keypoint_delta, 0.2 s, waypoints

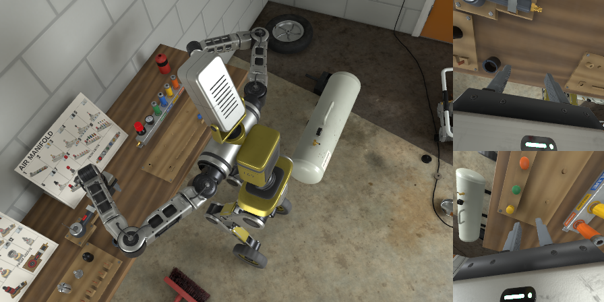R -269 1318 1150, 0 100 0, -99 0 -15, 30. L -606 1277 558, 0 100 0, 46 0 89, 70. Base. Camera 2234, -10 86 50, 99 12 0

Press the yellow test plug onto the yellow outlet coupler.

R535524488496499513503499488 L500500500 B500500500
